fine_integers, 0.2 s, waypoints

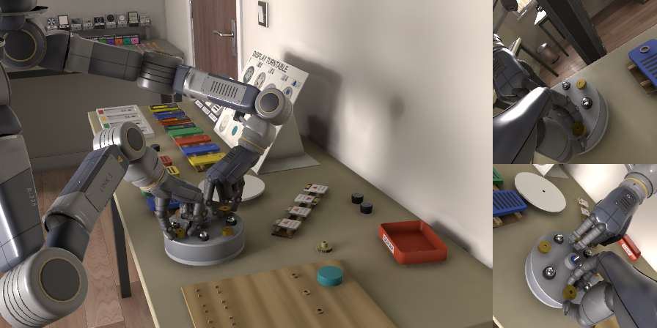R 375 -40 65, 0 -1 -100, 90 44 -1, 22, tips 15 27 124, 24 65 126, 6 64 125, -10 43 56, -22 42 51. L 474 46 64, 0 0 -100, 94 34 0, 22, tips 15 -28 124, 24 -66 125, 6 -64 125, -11 -43 56, -22 -42 51. Base. Camera 344 -1062 596, 15 92 -36, 99 -17 -2
37501,-3956,6528,16607,26665,-95,2176,1534,2736,12393,2421,6469,12550,600,6354,12471,-1045,4314,5574,-2209,4216,5109,47418,4624,6414,-17980,-25709,-13,2188,1493,-2792,12394,2378,-6588,12487,633,-6372,12458,-1053,-4283,5574,-2200,-4159,5089,0,0,0

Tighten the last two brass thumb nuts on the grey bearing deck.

37434,-3924,6501,10815,29489,-89,2565,1494,2616,12395,2425,6721,12543,600,6700,12469,-1045,4164,5824,-2159,4116,5309,47440,4714,6424,-12429,-28843,-33,2454,1558,-2705,12392,2388,-6721,12485,632,-6499,12462,-1028,-4285,5557,-2157,-4156,5091,3,-6,-1
